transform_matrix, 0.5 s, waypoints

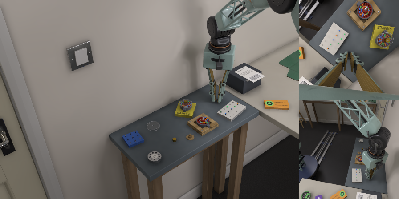R 969 -300 31, 0 0 -100, 80 61 0, 11. Camera 70 636 990, 67 -43 -60, -58 -81 -7
matrix: -0.606 0.795 0.001 0.969 0.795 0.606 0.000 -0.300 -0.001 0.001 -1.000 0.031; gripper: 0.011

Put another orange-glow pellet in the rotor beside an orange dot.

matrix: -0.606 0.795 0.002 0.969 0.795 0.606 0.000 -0.300 -0.002 0.001 -1.000 0.026; gripper: 0.000
